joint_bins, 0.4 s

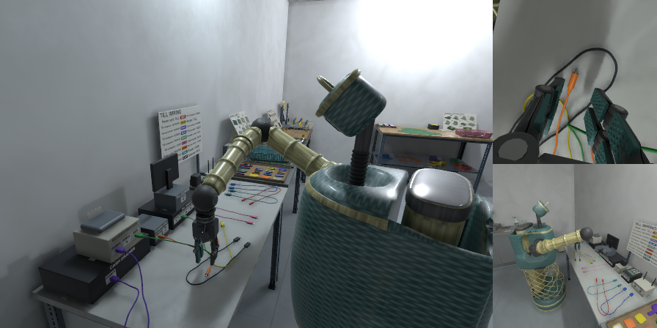R joints 112 11 74 121 -76 -70 -13, 473 162 865, 0 -1 -100, 89 46 0, 40. Torso joints 521. Base. Camera -106 699 1474, 58 -76 -31, -79 -61 2

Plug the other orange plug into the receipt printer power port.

127 127 126 129 124 129 129 92 128 128 128 128
